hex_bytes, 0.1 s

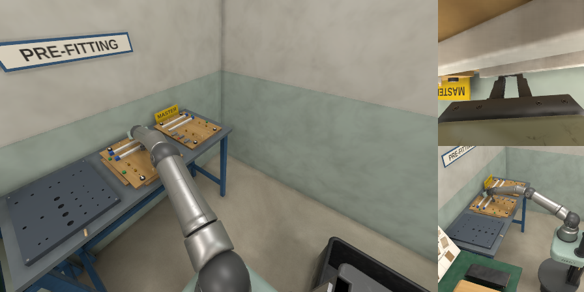R -505 595 851, -45 52 73, -86 -1 -52, 22. Base. Camera 610, 0 63 77, 100 0 0

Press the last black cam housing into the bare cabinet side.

82F7FB81C800800800FFF800800800
